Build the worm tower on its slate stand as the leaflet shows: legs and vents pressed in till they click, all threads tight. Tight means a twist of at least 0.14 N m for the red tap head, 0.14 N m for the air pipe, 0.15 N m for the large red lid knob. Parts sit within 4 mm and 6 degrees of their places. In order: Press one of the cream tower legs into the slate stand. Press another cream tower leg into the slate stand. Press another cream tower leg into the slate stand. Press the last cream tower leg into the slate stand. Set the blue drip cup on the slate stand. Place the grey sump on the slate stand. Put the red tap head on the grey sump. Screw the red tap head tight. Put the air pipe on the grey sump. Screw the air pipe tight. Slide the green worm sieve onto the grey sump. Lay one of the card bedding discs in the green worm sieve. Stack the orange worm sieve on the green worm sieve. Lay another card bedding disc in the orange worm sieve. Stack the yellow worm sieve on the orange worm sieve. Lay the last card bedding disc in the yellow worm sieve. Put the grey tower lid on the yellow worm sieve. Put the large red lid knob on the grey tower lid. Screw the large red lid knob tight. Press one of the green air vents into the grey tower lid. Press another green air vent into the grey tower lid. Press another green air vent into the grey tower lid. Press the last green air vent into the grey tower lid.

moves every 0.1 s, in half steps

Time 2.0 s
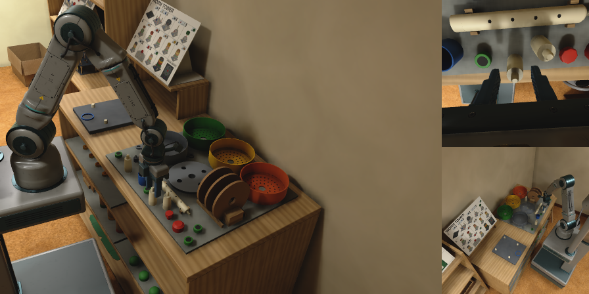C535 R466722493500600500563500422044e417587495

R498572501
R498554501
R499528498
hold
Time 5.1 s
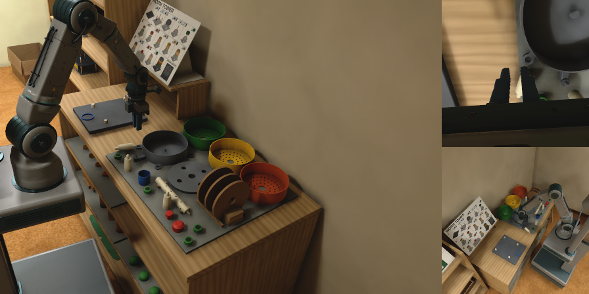C535 R437713581500600499562500422015e405590531

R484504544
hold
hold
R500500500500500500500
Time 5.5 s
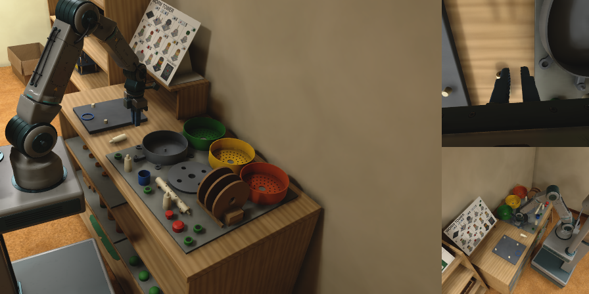C535 R435714587500600500563500422015e404591534

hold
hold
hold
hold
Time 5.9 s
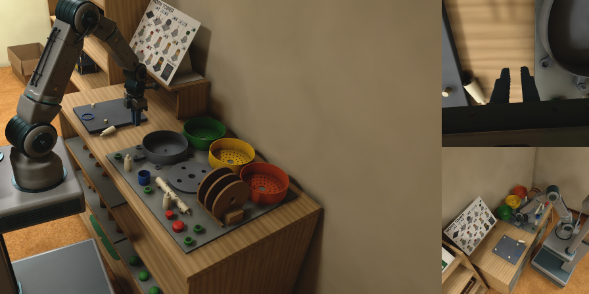C535 R435714587500600500562500422015e404591534

hold
R477508502506500493503
R451514504511500486516
R424520505517498479500
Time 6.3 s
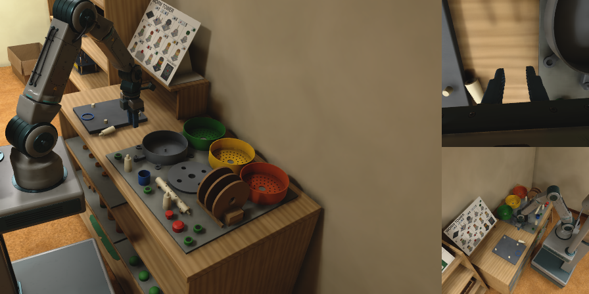C535 R431716587504600503562500422031e401590534

R416524507522494475507
R417524506520486476500
R426520506520478480500
R440516507517474484500
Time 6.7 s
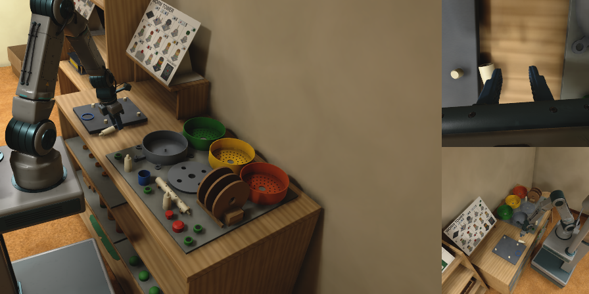C535 R415720589519596518569500428038e385588537

R445516505516476486500
R450514505512478488500
R456512504511482491500
R469506505508488494500
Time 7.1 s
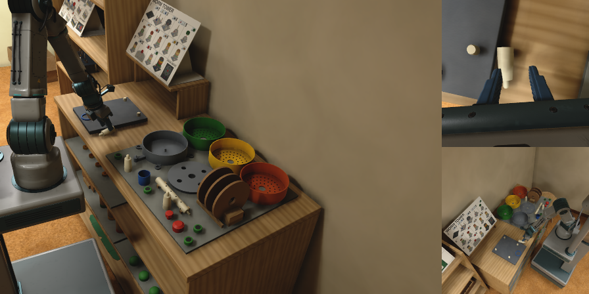C535 R404723590523592530580500439038e367590540

R486502502505494496500
hold
hold
hold
R500502500500502500500
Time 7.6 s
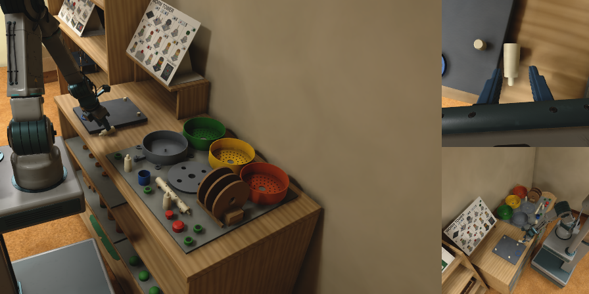C535 R403723590524591533581500442038e363590541

R500506500500504500500
R500510500500506500500
R500510500500508500500
R499510503501508502500
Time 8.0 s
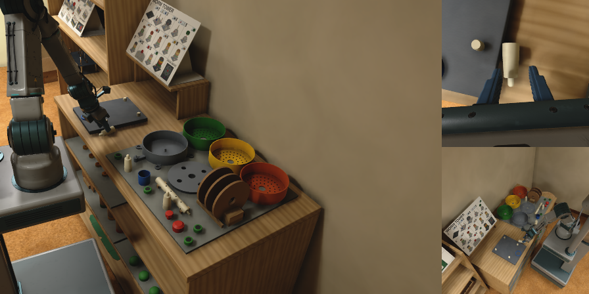C535 R403725590525591532579500438038e361592543

R499508503501508502500
R500510500500508500500
R500510500500508500500
R498510501500506500500
